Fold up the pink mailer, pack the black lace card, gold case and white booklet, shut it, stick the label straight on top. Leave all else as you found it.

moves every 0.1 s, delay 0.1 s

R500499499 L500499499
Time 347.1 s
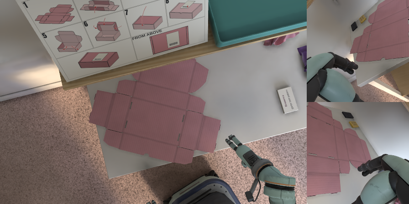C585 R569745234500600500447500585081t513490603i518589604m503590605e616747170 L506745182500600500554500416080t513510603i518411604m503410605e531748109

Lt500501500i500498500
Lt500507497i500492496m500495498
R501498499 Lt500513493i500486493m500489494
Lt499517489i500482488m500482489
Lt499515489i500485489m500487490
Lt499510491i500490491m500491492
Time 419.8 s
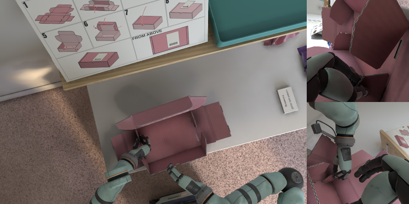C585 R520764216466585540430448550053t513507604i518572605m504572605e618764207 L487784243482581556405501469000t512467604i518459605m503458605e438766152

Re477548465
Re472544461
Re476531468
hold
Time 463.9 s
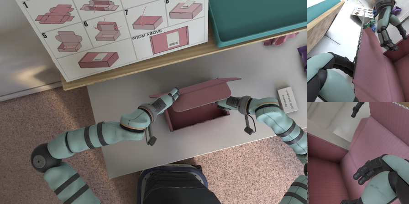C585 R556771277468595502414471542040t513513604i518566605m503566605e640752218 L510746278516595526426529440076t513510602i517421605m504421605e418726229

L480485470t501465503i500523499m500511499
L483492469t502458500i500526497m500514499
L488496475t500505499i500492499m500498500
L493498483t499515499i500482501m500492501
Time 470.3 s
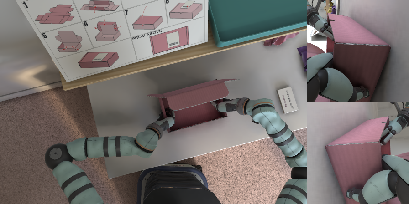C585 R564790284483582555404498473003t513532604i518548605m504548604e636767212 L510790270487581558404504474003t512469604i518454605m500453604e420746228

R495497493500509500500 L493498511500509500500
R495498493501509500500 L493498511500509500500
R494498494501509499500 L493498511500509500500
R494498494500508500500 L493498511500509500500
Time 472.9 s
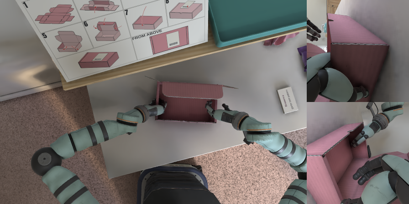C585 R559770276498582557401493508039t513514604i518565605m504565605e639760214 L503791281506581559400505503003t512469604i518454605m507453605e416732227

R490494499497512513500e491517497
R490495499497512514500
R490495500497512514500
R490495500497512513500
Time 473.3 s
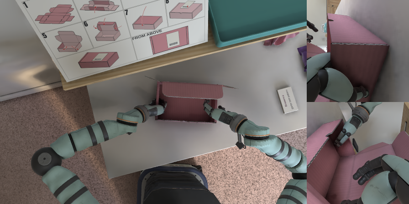C585 R554767275492584553407475526040t513513604i518565605m503565605e636766213 L503791281506581559400505503003t512469604i518454605m507453605e416732227

R490495499497512513500
R490495499497512513500
R490495499498512513500
R490495498499512513500
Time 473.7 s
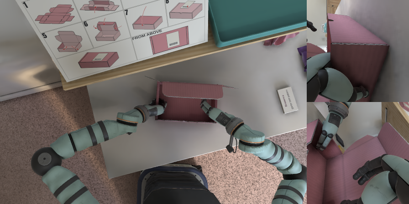C585 R550765274484584551420459544040t513513604i518565605m503565605e630773212 L503791281506581559400505503003t512469604i518454605m507453605e416732227

R490493497501511512500
R491492497505511511500
R491489496508511511500
R491488495510512510500
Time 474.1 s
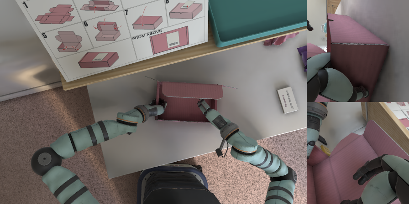C585 R545762273478580556439444556040t513513604i518565605m503565605e621783208 L503791281506581559400505503003t512468604i518454605m507453605e416732227

R490489494510512510500
R491488494510512510500
R491488495511512509500
R491488495511512509500
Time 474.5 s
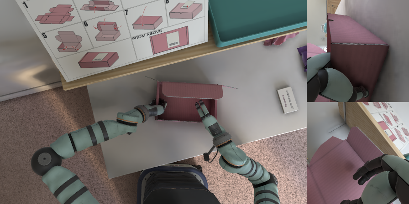C585 R541757271478567571459427555040t513513604i518565605m503565605e608794200 L503791281506581559400505503003t512468604i518454605m507453605e416732227

R491488496511511509500
R492487497511511509500e475509488
R493484497512511508500t500503500i500497500m500498500e483504496
R496478498513510507500t500505500i500495500m500496500e494498508
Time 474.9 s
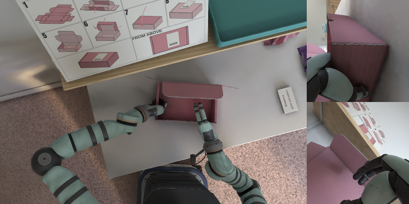C585 R538751269483551584480415548040t513513604i518565605m503565605e594800193 L503791281506581559400505503003t512468604i518454605m507453605e416732227

R500473501514509505500i500495500m500496500e502492518
R502474505513507503500t500504500i500495500m500496500e506490523
R503477509511505502500t500504500i500495500m500496500e507489524
R502487514507504502500i500495500m500496500e504491518
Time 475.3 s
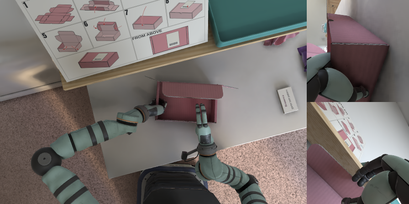C585 R537740270491532594493405532031t513517604i518560605m503561605e594797199 L503791281506581559400505503003t512468604i518454605m507453605e416732227

R500495517t500504500i500495500m500496500
R500500517t500504500i500495500m500496500
R500503515i500495500m500496500
R500503512t500504500i500499500m500496500
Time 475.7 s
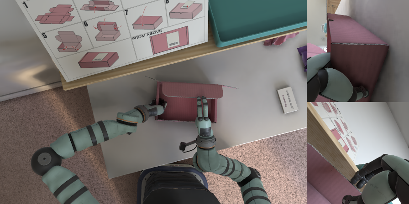C585 R537736277494526596496403526022t513521604i518555606m504557605e594794205 L503791281506581559400505503003t512468604i518454605m507453605e416732227

R500502508t499504500m500495500
R500501505m500500501
R500500503t500504500i500501500m500501500
Rt500504500
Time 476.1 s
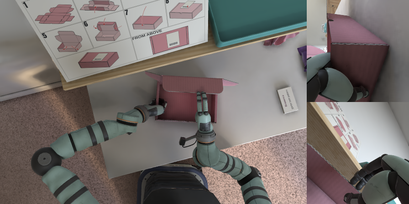C585 R537737280494526596496403526016t513525604i518554606m503554606e594794206 L503791281506581559400505503003t512468604i518454605m507453605e416732227

Rt500504500
Rt500504500
Rt500504500
Rt500504500
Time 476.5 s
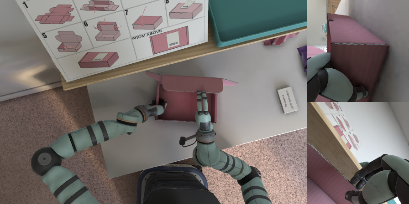C585 R537738280494526596496403526013t513530604i518555606m503556605e594794206 L503791281506581559400505503003t512468604i518454605m507453605e416732227

Rt500504500
Rt500504500
Rt500504500
R500501502t500503499i500495499m500498500
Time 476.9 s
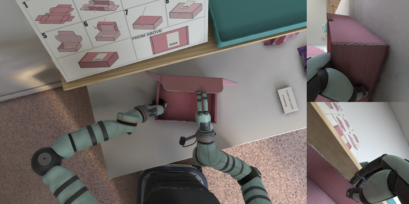C585 R537738280494526596496403526009t513534604i518555606m503556605e594794206 L503791281506581559400505503003t512468604i518454605m507453605e416732227

Rt500504498i500494498m500497499
R500501502t500505498i500493498m500496499
hold
Rt500502499
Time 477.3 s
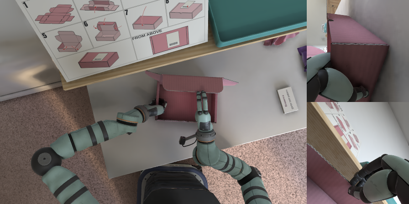C585 R537738281494526596496403526001t513538603i518551604m503554605e595794206 L503791281506581559400505503003t512468604i518454605m507453605e416732227

Rt500502499
Rt501503499i499497500m500498500
Rt501504498i499496499m500498499
Rt501503499
Rt500498501i500499500m501500500e508494508
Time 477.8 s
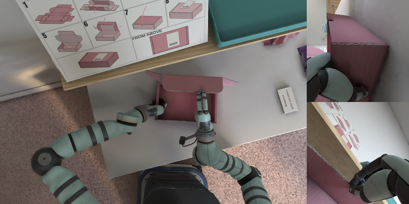C585 R537738281494526596496403526000t513541602i517549605m503552605e595794206 L503791281506581559400505503003t512468604i518454605m507453605e416732227

Rt500497501m500501500e522483521
R500500501e529474529
Rt501502499i500498499m500499500e529469530
Rt501504499i500497499e525466529
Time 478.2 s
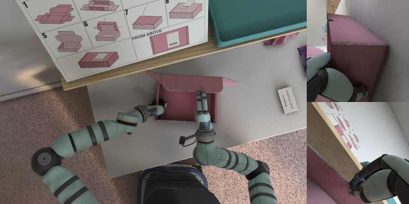C585 R537738281494526596496403526000t513538603i517550605m504552604e602787214 L503791281506581559400505503003t512468604i518454605m507453605e416732227

R500499501i500496499m500498500e519469523
Rt500502499i500498499m500499500e510482512
Rt500498501i500499500m500501500
Ri500500499
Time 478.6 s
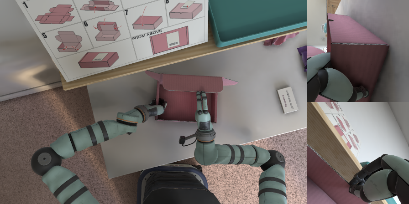C585 R537738281494526596496403525000t513540603i518549605m504551604e611775223 L503791281506581559400505504003t512468604i518454605m507453605e416732227

Rt500499500i500499500m499500500
Rt500503499i500497499m500499500
R501498505498500500500t501504498m500498500
R503496512495500500500t501505498i500496499
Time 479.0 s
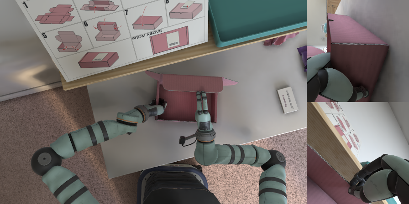C585 R537738281494526596496403526000t513539603i518550605m503552604e611775224 L503791281506581559400505503003t512468604i518454605m507453605e416732227

R505496523492501501500t500502499i500498499m500499500
R506496534489501501500t500498501i499500500m500501500e497488512
R505503541490500501500e499485513
R504512544493500501500t500499500i500499500m499500500e500486510
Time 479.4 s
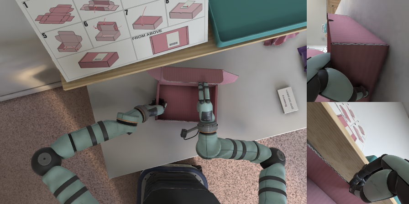C585 R539737290494537593496407537000t513540602i518549605m504552605e609772227 L503791281506581559400505503003t512468604i518454605m507453605e416732227

R503522541t500502499i500497499m500498500e501492505
R503530536501500500500m500498500e500498501
R503531528503500500500e499502499
R502527520503500500500e498503499
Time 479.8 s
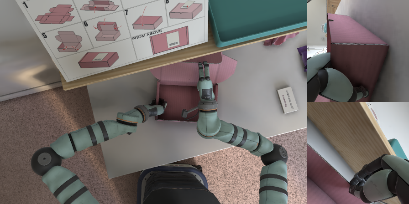C585 R540745308494541591497409541000t513540602i517550605m503553605e609768230 L503791281506581559400505503003t512468604i518454605m507453605e416732227

R501517511m500497499e498503499
R500506504t500498501i500499500m500497499
R500496498t500492503i500505502m500502500
R500489494498500500500t500472505i501522504m500516502
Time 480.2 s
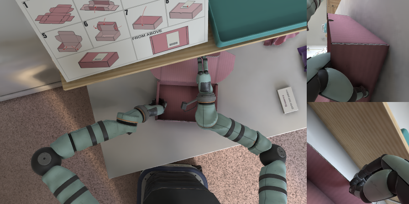C585 R540752313494538592497408538000t513540603i517549605m503555606e608769229 L503791281506581559400505504003t512468604i518454605m507453605e416732227

R500484490497500500500t500456501i500533501m500529500
R499481487497500499500t500457498i500534497m500530498
R499479483496500499500i500529493m500522496
R500477479495500500500i500515496m500515496e501496503
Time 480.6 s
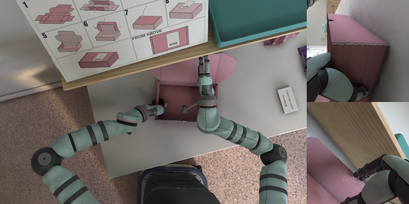C585 R540746309495542591497409542063t513503606i518577608m503582607e609768230 L503791281506581559400505504003t512468604i518454605m507453605e416732227

R500475475494500500500i500506498m500504499e499496503
R500474471493499499500t500503501i500498501m500498501e495498503
R498481469492497498500t500510501i500492502m500490501e494501501
R496492470490494498500t500511501i500489501m500486501e495503499
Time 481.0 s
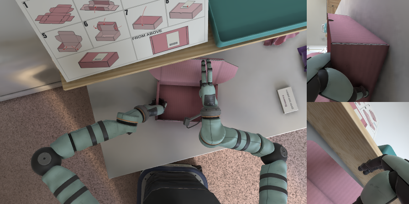C585 R540735297494550586496413550081t513490603i518590604m503593604e608767231 L503791281506581559400505504003t512468604i518454605m507453605e416732227

R495504473489492497500t500511500i500489500m500487500e500504497
R493515476489489496500t500503500i500494500m500489500
R492520480489487495500t500504500i500495500m500495500
R493521483488487495500t500502500i500498500m500499500
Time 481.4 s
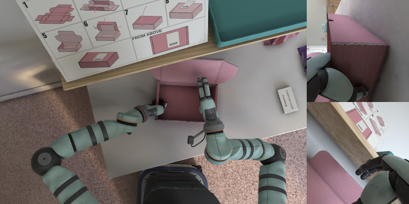C585 R538737285487563576485422561063t513502605i518577605m503578605e608769229 L503791281506581559400505504003t512468604i518454605m507453605e416732227

R494519488489487494500t500512500i500492500m500498500
R495517494490486494500t500501500i500499500
R496516498490486494500
R497516501490486493500
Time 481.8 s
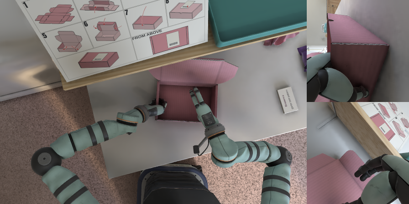C585 R535746278479576562465435568052t513509605i518572605m503575605e614768227 L503791281506581559400505504003t512468604i518454605m507453605e416732227

R497516502491486493500
R497515502491486493500
R498515502491486493500
R497515502490485494500
